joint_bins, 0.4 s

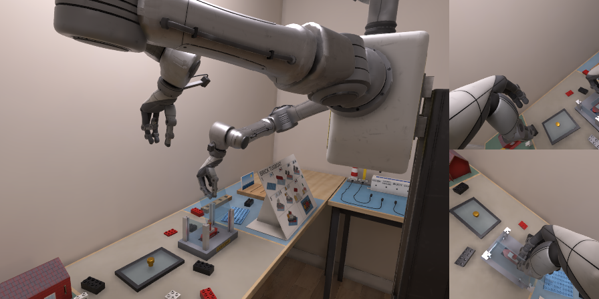R joints 60 34 -79 110 52 -80 89, 542 -14 1006, -42 4 -91, 91 4 -42, 0, tips 18 47 133, 26 61 135, 6 60 133, -11 40 64. L joints 74 81 -64 123 -111 68 -121, 543 242 1249, 0 0 -100, -100 10 0, 47, tips 13 -19 134, 26 -82 136, 7 -83 136, -11 -43 71. Torso joints 924. Base. Camera -21 777 1387, 54 -82 -21, -83 -55 2

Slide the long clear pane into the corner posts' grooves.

118 130 114 154 73 116 155 0 128 128 128 128 128 128 128 128 128 128 128 128 128 128 128 128 128 128 128 116 128 128 128 128 128 128 128 128 128 128 128 128 128 128 128 128
